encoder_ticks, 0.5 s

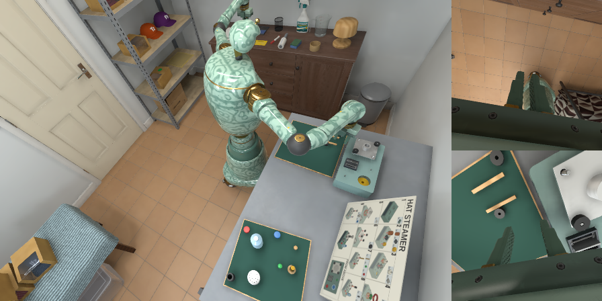R joints 84 89 -76 106 -126 109 -46, 384 -503 118, 0 -1 -100, 45 -89 1, 42. L joints 75 84 -41 70 142 -153 -95, 364 659 233, -1 0 -100, 62 -78 -1, 11. Torso joints 328. Base. Camera -218 -971 1072, 4 58 -81, 92 -33 -19
2998,3063,1180,3249,614,3293,1529,42,2903,3003,1583,2842,3660,305,966,11,328,0,0,2048

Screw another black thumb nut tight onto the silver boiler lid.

2932,3065,1143,3382,631,3164,1555,45,2903,3004,1583,2843,3661,305,966,11,328,0,0,2048
